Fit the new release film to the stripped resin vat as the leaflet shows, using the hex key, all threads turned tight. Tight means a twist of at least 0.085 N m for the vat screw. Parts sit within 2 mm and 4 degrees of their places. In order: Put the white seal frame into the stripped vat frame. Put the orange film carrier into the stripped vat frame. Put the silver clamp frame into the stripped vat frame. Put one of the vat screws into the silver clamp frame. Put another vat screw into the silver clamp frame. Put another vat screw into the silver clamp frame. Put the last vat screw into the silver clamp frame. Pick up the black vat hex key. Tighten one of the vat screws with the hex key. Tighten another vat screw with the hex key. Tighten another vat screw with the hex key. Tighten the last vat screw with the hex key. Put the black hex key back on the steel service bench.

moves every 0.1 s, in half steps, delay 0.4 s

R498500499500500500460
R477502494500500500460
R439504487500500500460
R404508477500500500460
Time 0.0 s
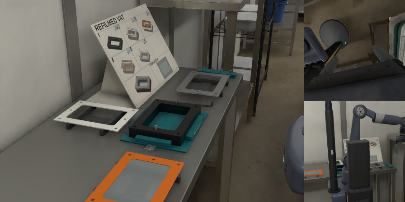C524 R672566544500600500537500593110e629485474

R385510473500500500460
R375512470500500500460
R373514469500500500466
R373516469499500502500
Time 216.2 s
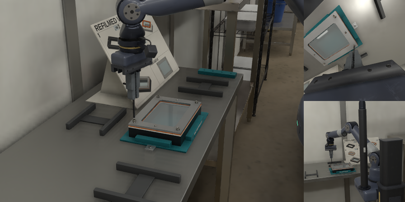C524 R491603483500600500439500421005e572518494

R503506503499546502500
R503502503500586500500
R503500503500606500500
R504500501500608500500
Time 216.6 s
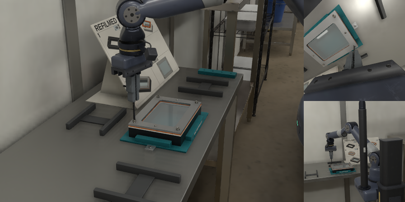C524 R491605483500600500434500425005e572519494

R504500501500608500500
R504500501500608500500
R504500501498608499500
R504500501498608499500
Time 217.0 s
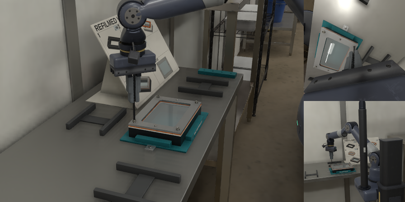C524 R492605483500600500401500483005e572519494

R504500501498608499500
R504500501500608500500
R504500501500608500500
R502500501500608500500
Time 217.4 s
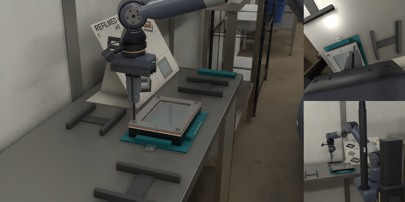C524 R492605483500600500420500560005e572519494

R502500501498608499500
R502500501498608499500
R502500501500606500500
R502500501500610500500
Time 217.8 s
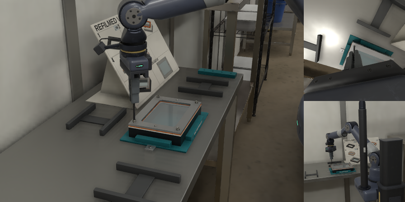C524 R492605483500600500489500599005e572518494

R502500501500608500500
R502500501499608502500
R502500501499608502500
R502500501498608499500
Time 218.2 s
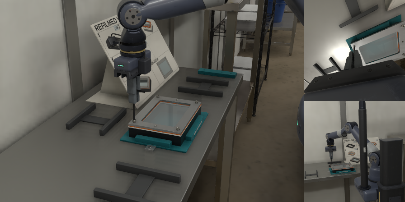C524 R492605483500600500573500569005e572519494

R501500503498608499500
R501500503500608500500
R501500503500608500500
R501500503500608500500
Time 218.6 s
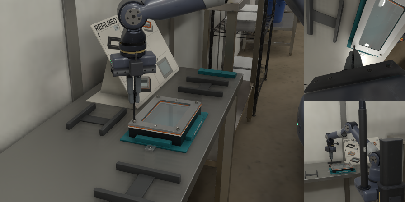C524 R492605483500600500600500504005e572519494

R501500503499610502500
R501500503499600502500
R501500503500562500500
hold
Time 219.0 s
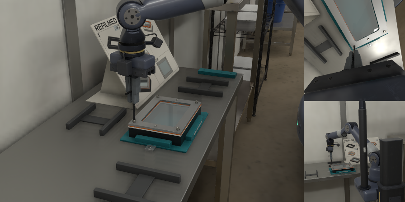C524 R491605483500600500571500430005e571519494

hold
hold
R504490501499488502500
R504480501500472500500
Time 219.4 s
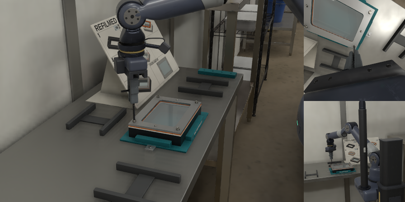C524 R491605483500600500530500405005e571519494

R504480501500438500500
R502492501500408500500
R502496501500394500500
R504498501500392500500
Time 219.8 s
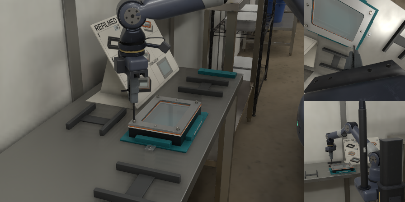C524 R491604483500600500540500408005e572519494

R504498499499392502500
R504498501499392502500
R504498501500390500500
R504498501500390500500
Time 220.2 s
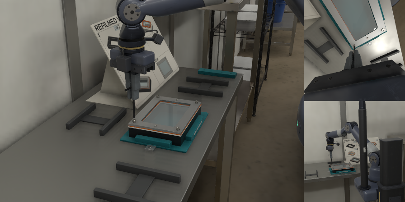C524 R491603483500600500592500460005e572518494

R504498501502392501500
R503496503502390501500
R503498503500390500500
R503498503500392500500
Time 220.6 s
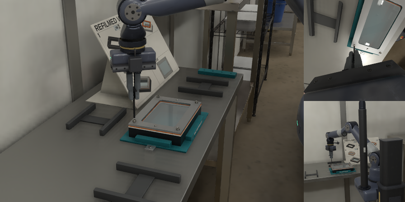C524 R492603482500600500587500550005e572518494

R503498503500390500500
R504498501500392500500
R503498503500392500500
R503498503502390501500
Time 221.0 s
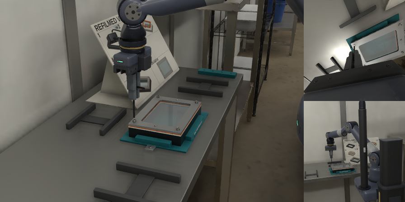C524 R492603483500600500532500595005e572518494

R501498503502390501500
R502498501500390500500
R501498503500392500500
R501498503500390500500
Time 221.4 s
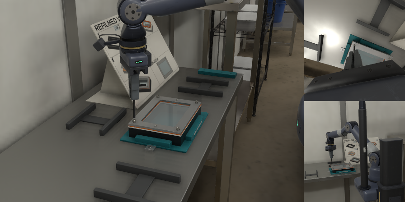C524 R492603483500600500452500588005e572518494

R502498501500392500500
R502496501499390502500
R502496501499390502500
R501498503502396501500
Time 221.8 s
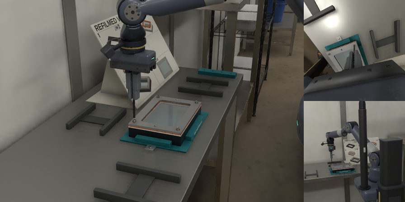C524 R492603483500600500403500524005e572518494

R502498501502418501500
R502498501500442500500
R502496501500464500500
R501498503500478500500
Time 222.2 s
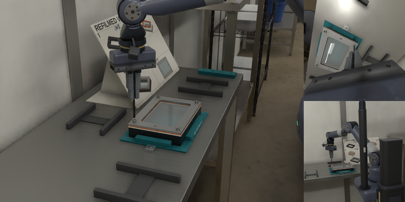C524 R491603483500600500416500446005e572518494

R504498501499488502500
R504498501
hold
hold
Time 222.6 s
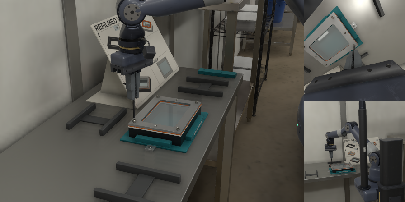C524 R491603483500600501437501422005e572519494

R502502501
R502508501
R502512501
R504512501500506500500
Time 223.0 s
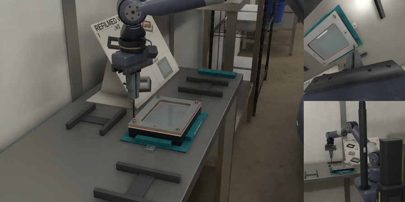C524 R491603483500600500439500421005e572518494

R504506501498544499500
R504500501498586499500
R504500501500606500500
R504500501500610500500
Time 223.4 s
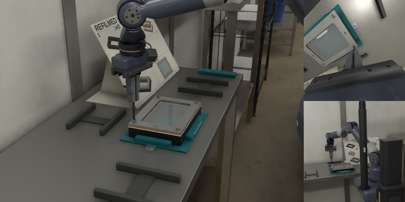C524 R491605483500600500434500425005e572519494

R504500501498610499500
R504500501498608499500
R504500501498608499500
R504500501500608500500
